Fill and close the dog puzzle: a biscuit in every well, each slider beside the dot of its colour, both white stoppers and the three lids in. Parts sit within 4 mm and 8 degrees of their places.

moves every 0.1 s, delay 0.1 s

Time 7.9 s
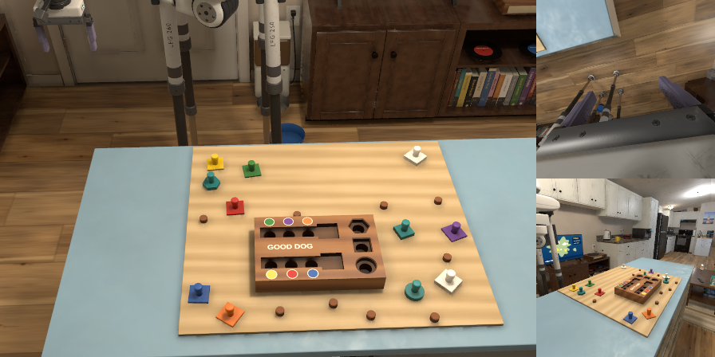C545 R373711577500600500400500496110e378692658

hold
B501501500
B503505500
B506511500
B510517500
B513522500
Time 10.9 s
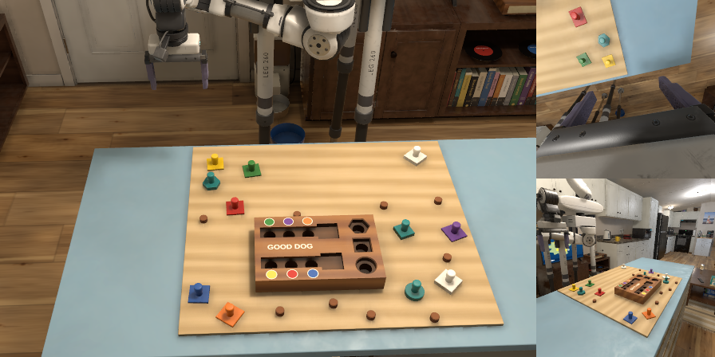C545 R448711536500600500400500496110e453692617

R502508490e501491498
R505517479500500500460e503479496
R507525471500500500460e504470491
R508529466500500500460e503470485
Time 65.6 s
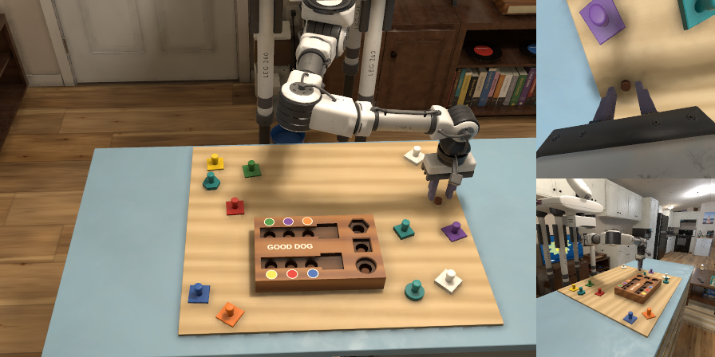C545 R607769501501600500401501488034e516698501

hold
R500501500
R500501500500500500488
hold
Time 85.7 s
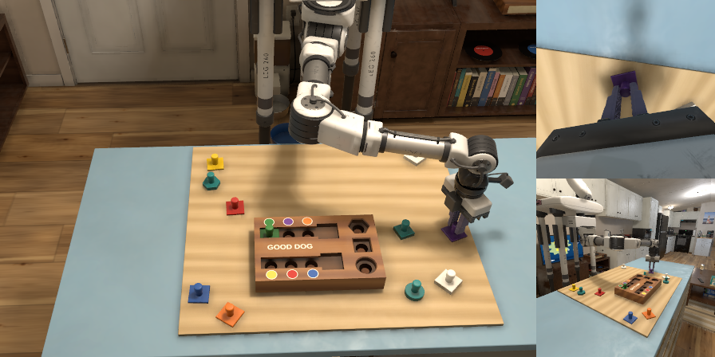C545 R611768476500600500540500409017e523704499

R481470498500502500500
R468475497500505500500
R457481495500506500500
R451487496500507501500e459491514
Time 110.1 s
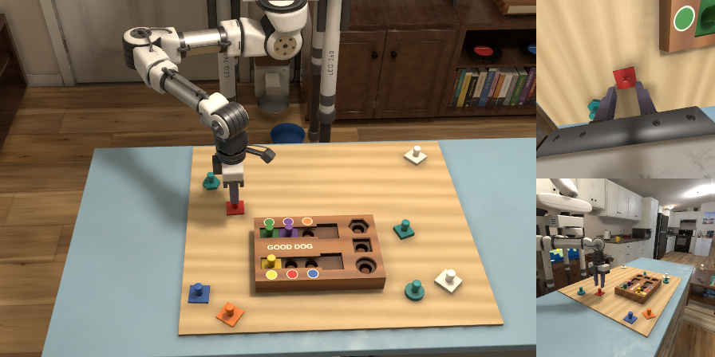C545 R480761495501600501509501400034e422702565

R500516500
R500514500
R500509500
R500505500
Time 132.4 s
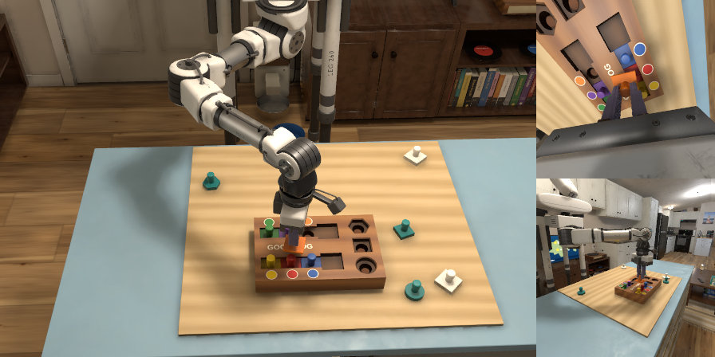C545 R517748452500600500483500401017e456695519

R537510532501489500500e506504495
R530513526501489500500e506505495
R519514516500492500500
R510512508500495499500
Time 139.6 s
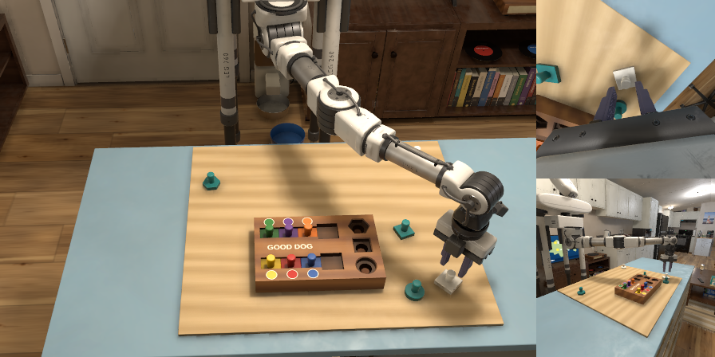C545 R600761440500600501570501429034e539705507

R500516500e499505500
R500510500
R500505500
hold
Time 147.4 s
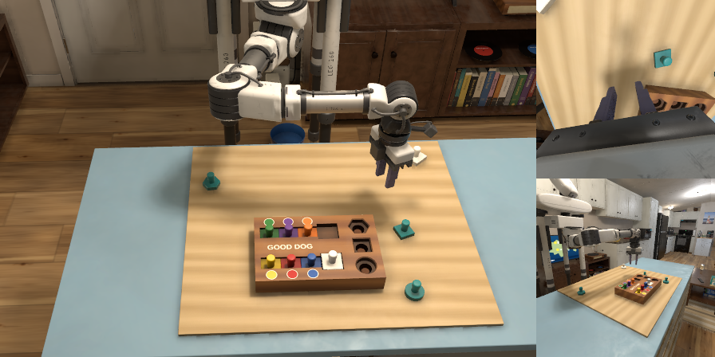C545 R571749499500600500541500409034e479695507

R532502546501491500500
R532504546500491499500
R532504546500490499500
R532506546501490500500e541500495
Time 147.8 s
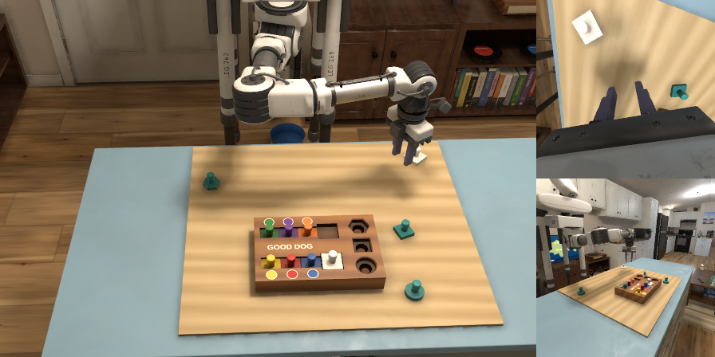C545 R584750519500600500553500415034e493694504

R531508545501491500500e543499497
R527512540500491500500
R522514533500491499500
R514515520500493499500
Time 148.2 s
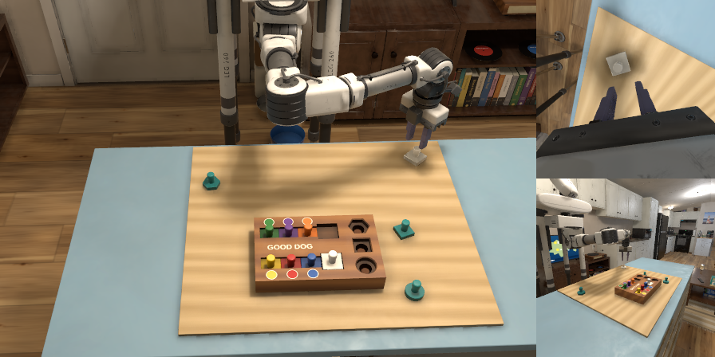C545 R596754537500600500564500424034e510694503

R508513510500496500500
R503508504
hold
hold
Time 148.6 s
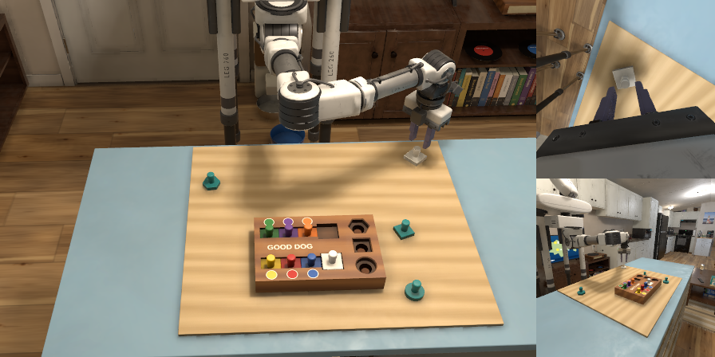C545 R599758541500600500568500427034e517697503

hold
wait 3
R499509500
R499518500500501500495
R499521499e499507499
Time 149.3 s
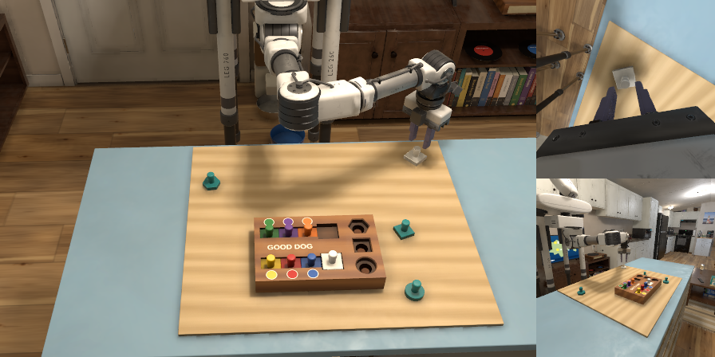C545 R599758541500600500568500427034e517698502

R500517499
R500511500
R500505500
R500502500
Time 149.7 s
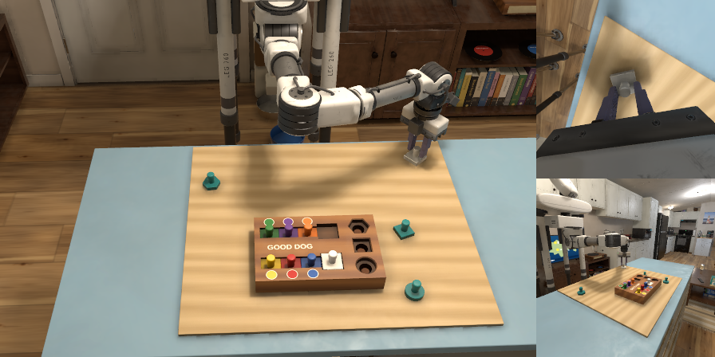C545 R599767541500600500568500426029e517701502

hold
R500500500500500500485
hold
hold
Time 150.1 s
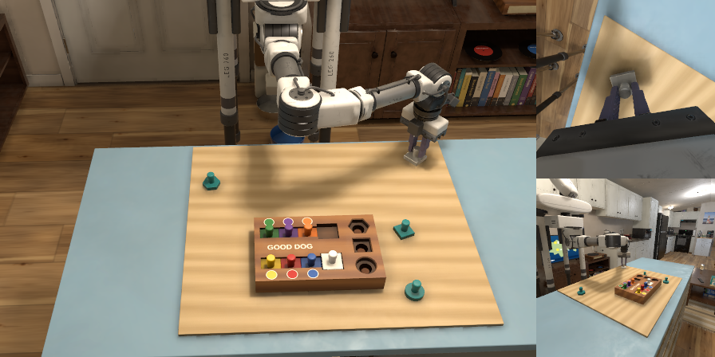C545 R599767541500600500568500426018e517701502

hold
R500500500500500500495
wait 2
R498488498500500500490
R495476495
R486473486500503500500
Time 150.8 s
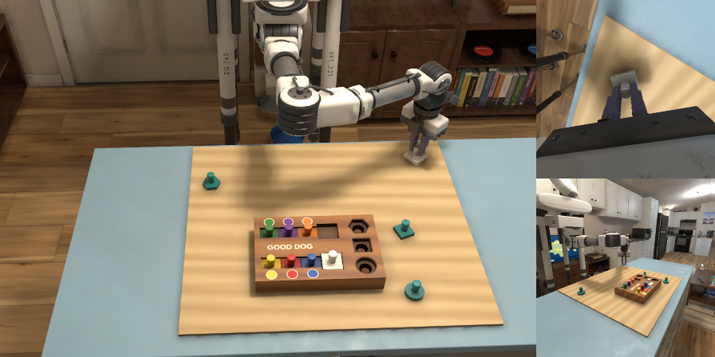C545 R598764540500600500568500426017e516700502

R477478476500507500500e468487501
R471484467500509500500e459490502
R468488464500510500500e455496503
R466492462500510500500e454499505
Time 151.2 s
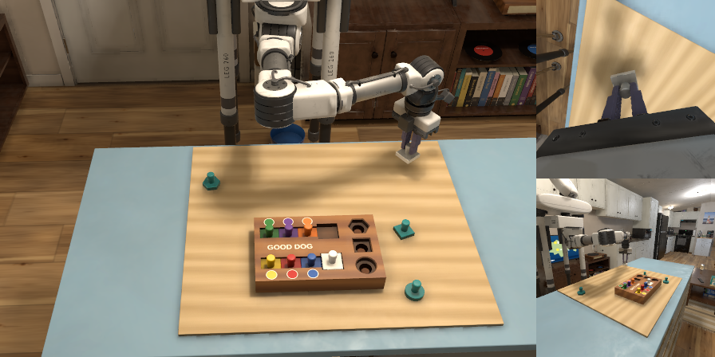C545 R589755530501600500560500420017e504696502

R465494461500510501500e456499507
R465496461500511501500e460499509
R466497461500511500500e461498511
R466498462500510500500
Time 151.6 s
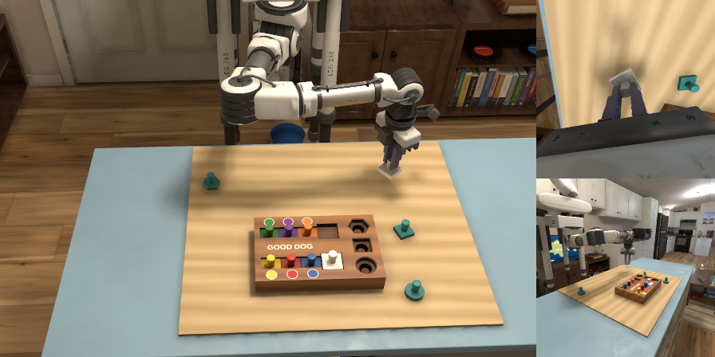C545 R574753513500600500547500412016e486696505

R465499462500510501500
R465499461500511501500
R465500461500511500500
R466500461500510500500e475501512
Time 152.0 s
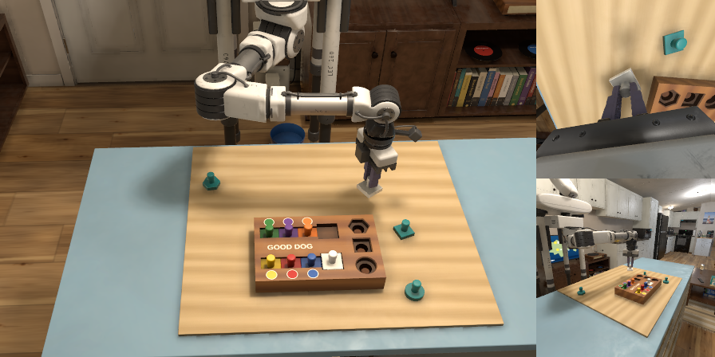C545 R560752497500600501533501406016e472696510

R466500462500510500500e480499511
R466500462499511500500e483499510
R466500462499511500500e485500509
R469501465500510500500
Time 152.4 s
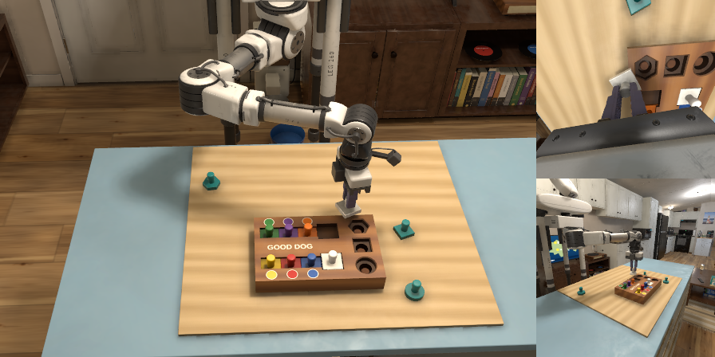C545 R546753480501600501518500402016e462697515

R474502471500510501500
R482503479499507501500
R488504487499504500500
R494503494500502500500
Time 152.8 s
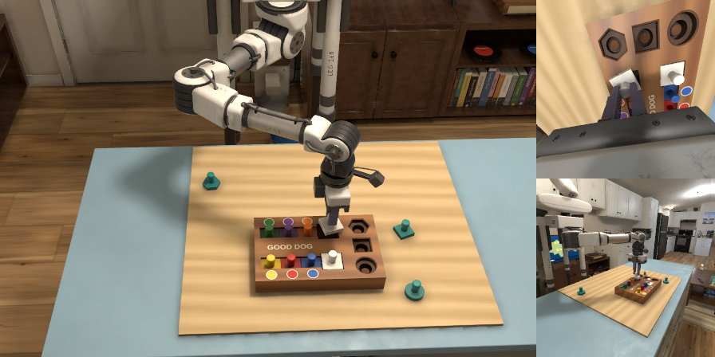C545 R536754469500600500506500400016e459698517

hold
hold
hold
hold
hold
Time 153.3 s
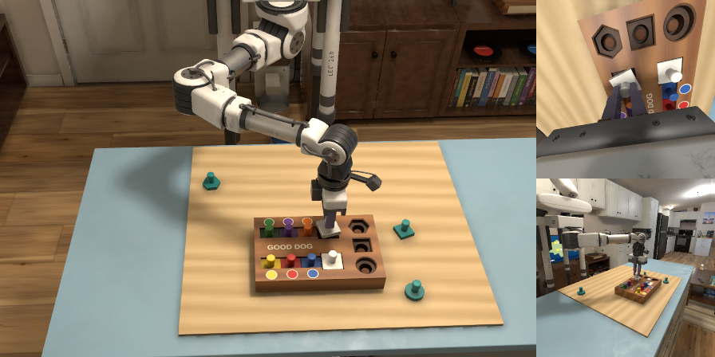C545 R535754468500600501505501400016e458698517

hold
R500497500500504500500
R500495500500509500500
R501497500500513500500
R501501501500515500500e501496500
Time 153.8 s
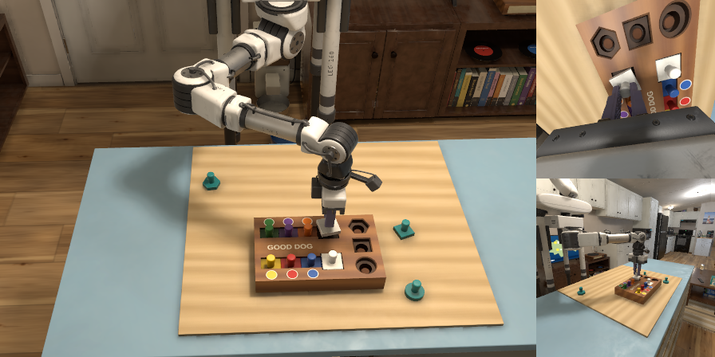C545 R535753468500600501496501400016e459698517

R501503500500512500500
R500503500500507500500
R500502500500503500500
hold
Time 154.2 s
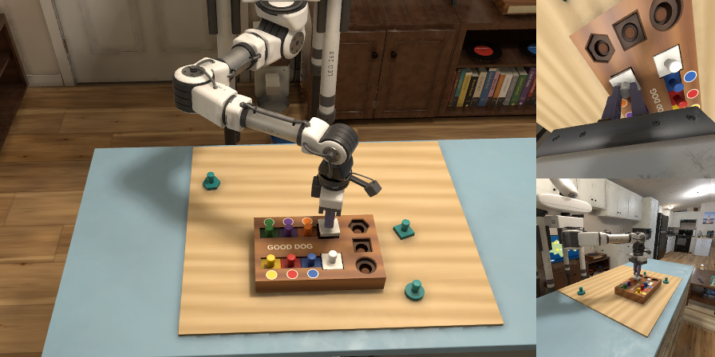C545 R535754468500600501482501402016e459697517

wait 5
R500501500500501500500
R499503500
R499504500500501500500
R500505500
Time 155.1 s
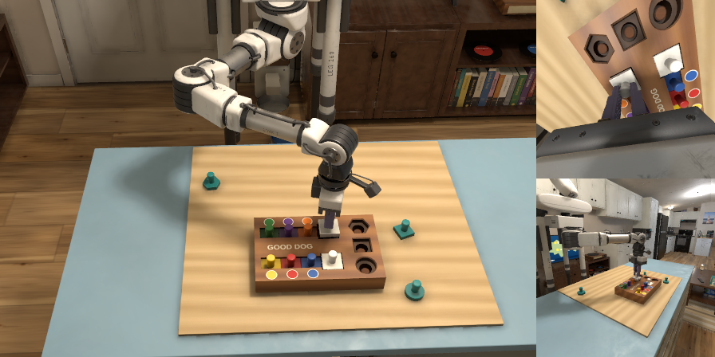C545 R535755468500600501480501402016e459698517

R500506500
R500506500
R500506500
R500506500
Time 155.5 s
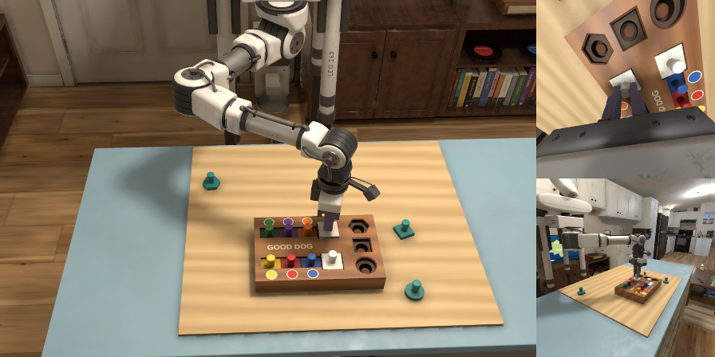C545 R535757468500600501480501402016e458699517

R500506500
R500506500
R500500500
hold
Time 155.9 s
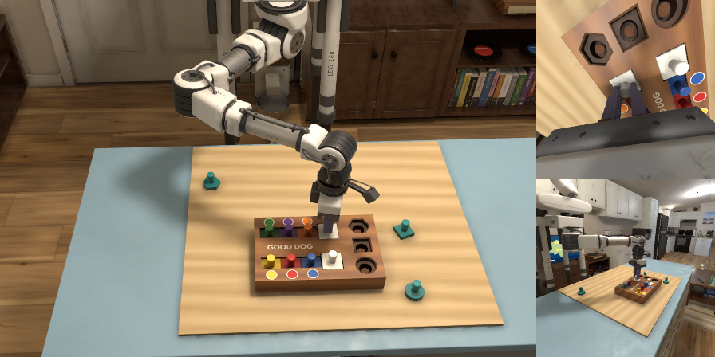C545 R535759468500600500480500402016e458700517

hold
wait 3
R500500500500500500510
R500500500500500500508
hold
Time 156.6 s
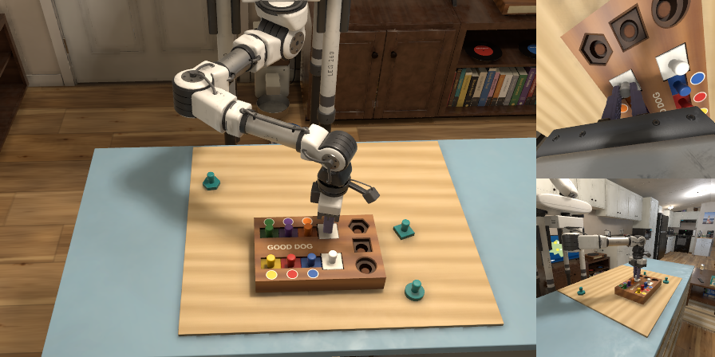C545 R535759468500600501480501402016e458700517

hold
hold
hold
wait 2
R501487499
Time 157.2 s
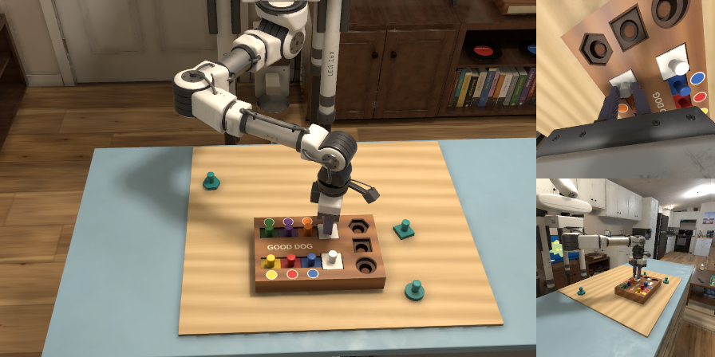C545 R535759468500600501480501402024e458700517

R504476497500500500510
R514475489
R525483481
R534492474500500500500e537495481
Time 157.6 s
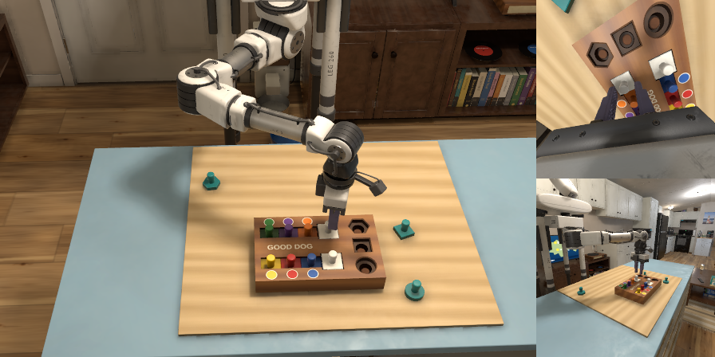C545 R539750465500600501480501402034e461697515

R537497470e542496481
R539499469e547499481
R539501469e548501484
R539503470
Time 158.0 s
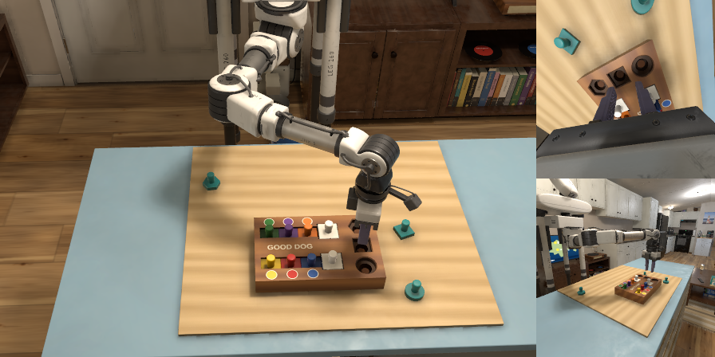C545 R555749453500600501480501402034e479696507

R538505470
R538508470
R537511470
R532515474
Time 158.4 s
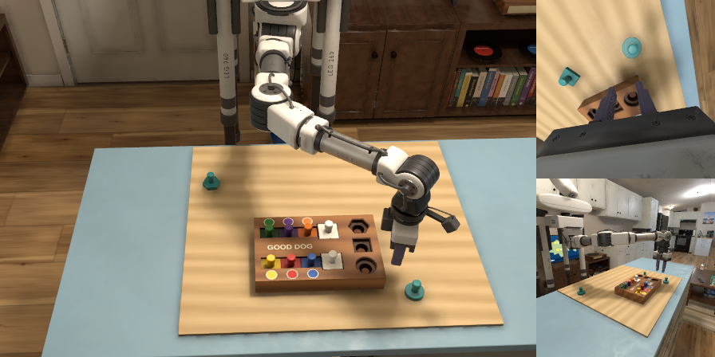C545 R571752441500600501480501402034e501698502

R525518480
R515517487
R507515493
hold
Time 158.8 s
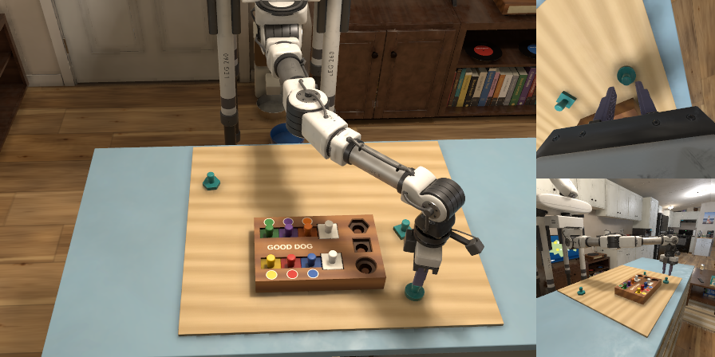C545 R580758434499600501480501402034e521703503

R500503500
hold
hold
hold
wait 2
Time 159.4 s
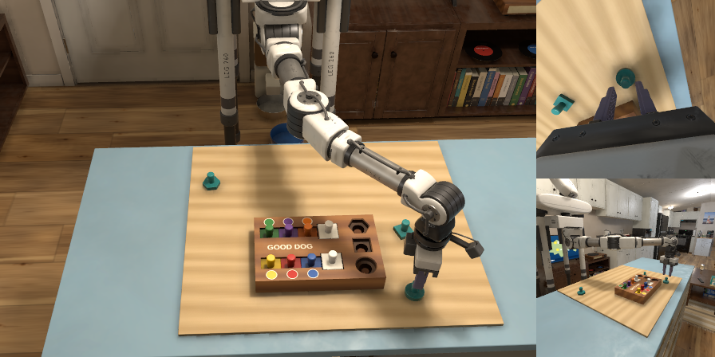C545 R580760434499600500480500402034e522704503

R500509499500499499500
R500517499500498499494
R500519499e499505500
R500515500e501502499
